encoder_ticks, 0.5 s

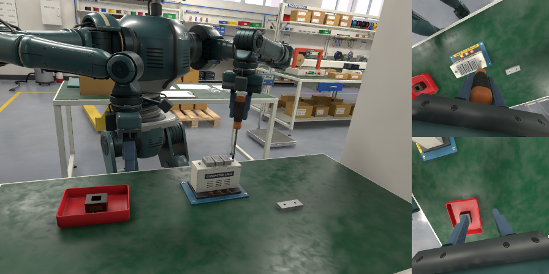R joints 92 66 -96 112 -91 85 -24, 418 -305 183, 0 0 -100, 94 -35 0, 52. L joints 90 21 -81 97 -89 99 -161, 435 39 253, 0 0 -100, 84 54 -1, 29. Torso joints 456. Base. Camera 960 -567 470, -69 63 -35, 65 75 8
3092,2803,957,3320,1013,3021,1775,52,3070,2288,1129,3155,1039,3174,219,29,456,0,0,2048

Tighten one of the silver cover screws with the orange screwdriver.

3088,2802,955,3319,1009,3016,1775,52,3078,2290,1115,3155,1046,3161,953,1,459,0,0,2048
